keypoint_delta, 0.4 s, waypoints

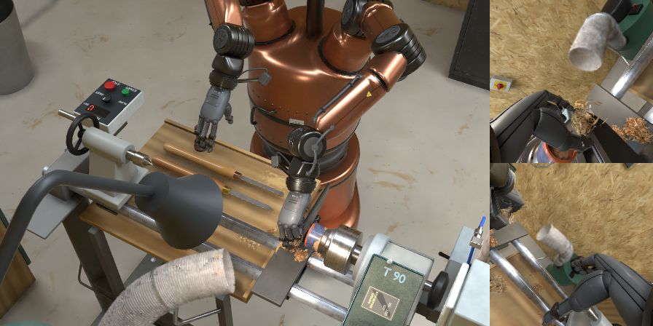R -97 1011 968, 0 100 0, -50 0 -87, 81, tips 13 -10 103, 18 89 104, 3 90 105, -11 90 102. L 68 1137 769, 19 98 -10, 49 0 87, 35, tips 13 -6 105, 12 -71 105, 5 -37 62, -8 -34 56. Camera 1370, -3 76 65, 100 4 0

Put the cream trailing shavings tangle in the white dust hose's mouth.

R500500499 L501501500495500494503500508t500495500i500507500m500500500r500500500
